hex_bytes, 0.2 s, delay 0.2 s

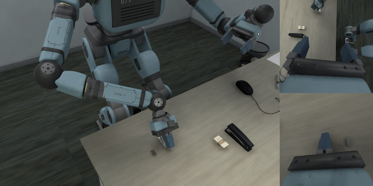R 139 714 495, 34 73 -59, -87 0 -49, 0. L 410 457 818, -67 61 -43, -48 9 87, 94. Camera 751, 2 67 74, 100 -3 0

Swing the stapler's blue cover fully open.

7FF8027FF800800800A61801800801800800800000
